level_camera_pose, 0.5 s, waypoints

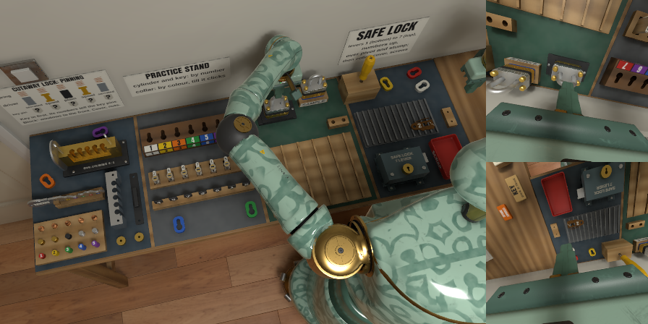R 596 1009 597, 1 100 1, -98 1 -20, 0. L 99 1134 652, 0 100 2, -98 1 -21, 0. Base. Camera 1258, 0 93 36, 100 0 0
R649752399501600501402501480000 L525783413500600502402501479000 B500500500

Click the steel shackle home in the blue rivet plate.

R649752400501600501402501480000 L525782412501600501402501479000
